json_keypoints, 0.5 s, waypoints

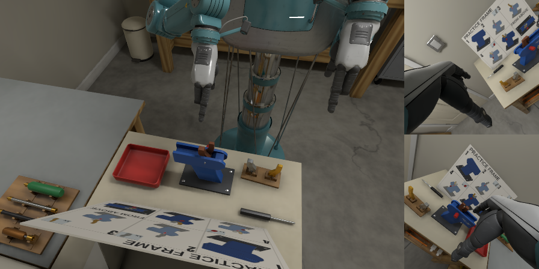R 414 -142 215, 0 0 -100, 100 0 0, 72, tips 15 -12 123, 16 105 124, 6 43 75. L 389 130 281, 0 0 -100, -100 0 0, 72, tips 15 12 123, 16 -104 124, 6 -45 80. Base. Camera 841 -32 636, -59 -18 -78, -24 97 -3
{"right": {"points": [414.1, -142.2, 335.1, 368.3, -142.2, 215.2, 459.9, -142.2, 215.1], "thumb": [15.2, -12.2, 123.0], "index": [15.6, 105.5, 123.8], "middle": [6.3, 43.2, 74.6]}, "left": {"points": [388.6, 129.8, 401.2, 342.7, 129.8, 281.3, 434.5, 129.9, 281.2], "thumb": [15.2, 12.2, 123.0], "index": [16.0, -104.2, 124.3], "middle": [5.7, -45.0, 80.0]}, "base": [0.0, 0.0, 0.000]}

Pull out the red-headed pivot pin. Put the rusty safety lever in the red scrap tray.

{"right": {"points": [434.7, -134.6, 343.1, 396.5, -134.3, 222.8, 474.9, -134.9, 223.5], "thumb": [15.2, -1.2, 124.0], "index": [15.6, 94.5, 124.8], "middle": [6.3, 43.2, 74.5]}, "left": {"points": [381.9, 106.0, 381.9, 349.8, 115.1, 260.1, 428.0, 110.2, 264.4], "thumb": [15.3, 1.2, 124.0], "index": [15.6, -94.5, 124.8], "middle": [6.3, -43.2, 74.5]}}
